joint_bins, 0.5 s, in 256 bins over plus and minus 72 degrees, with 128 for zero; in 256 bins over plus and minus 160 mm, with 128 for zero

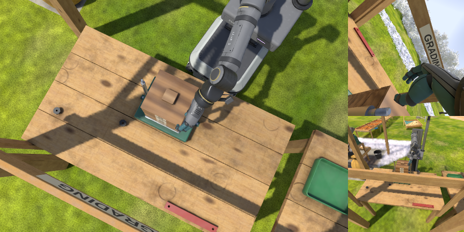R joints 2 37 17 63 -43 37 19, 694 44 346, 24 -30 -92, 97 15 20, 38, tips 13 14 104, 18 64 105, 3 65 105. Torso joints 527. Base. Camera 821 77 1276, -13 -7 -99, -58 82 1

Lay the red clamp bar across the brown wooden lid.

119 145 123 127 127 117 144 123 128 128 128 128 128 128 128 128 128 128 128 128 128
